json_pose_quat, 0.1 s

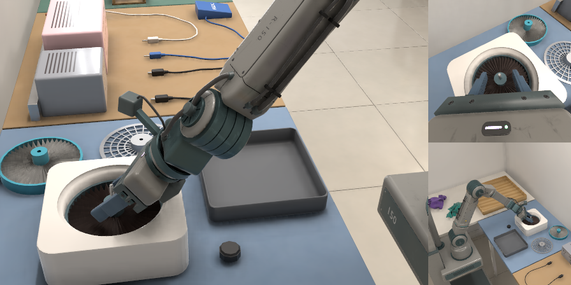R 641 -28 873, 64 -30 -71, -43 -90 0, 56. Camera 581 591 1392, -12 -81 -57, -99 15 0
{"arm": {"position": [0.641, -0.028, 0.873], "rotation": [0.084, 0.901, -0.205, 0.374], "gripper": 0.056}}

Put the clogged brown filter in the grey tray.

{"arm": {"position": [0.641, -0.029, 0.867], "rotation": [0.084, 0.900, -0.205, 0.375]}}
